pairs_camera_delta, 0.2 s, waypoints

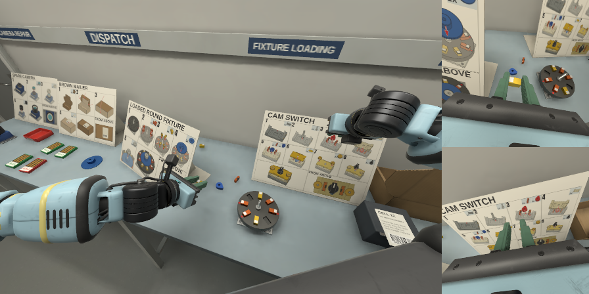R 368 -45 523, 21 8 97, 96 18 -23, 20. L -70 114 535, 50 -1 87, 80 39 -46, 25. Base. Head -12 40. Camera 573, 0 -77 -64

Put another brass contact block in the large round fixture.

R: position x=+0 y=+0 z=+0 | L: position x=+50 y=+12 z=+7 rotation rx=-0.5 ry=+5.9 rz=+5.4 grip=-25 | base forward=+0 left=+0 turn_left=+0.0 | head pan=+0.1 tilt=+0.0
